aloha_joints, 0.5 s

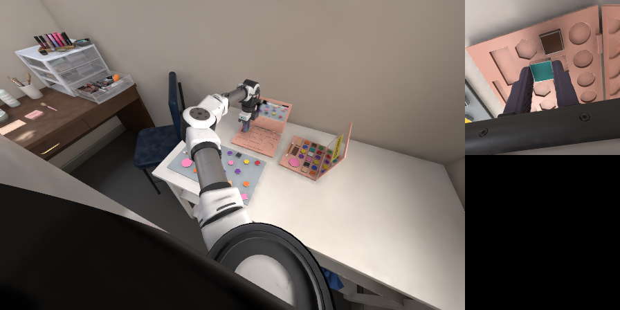R joints -51 94 104 61 -101 -80 -94, 849 236 53, -1 0 -100, 100 -8 -1, 25. Torso joints 616. Base. Camera 239 32 622, 56 27 -78, 43 -90 0
[-0.886, 1.647, 1.822, 1.068, -1.762, -1.395, -1.648, 0.23, 0.616, 0.000, 0.000, 0.000]

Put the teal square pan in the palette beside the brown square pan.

[-0.811, 1.619, 1.820, 0.975, -1.753, -1.398, -1.694, 0.19, 0.616, 0.000, 0.000, 0.000]
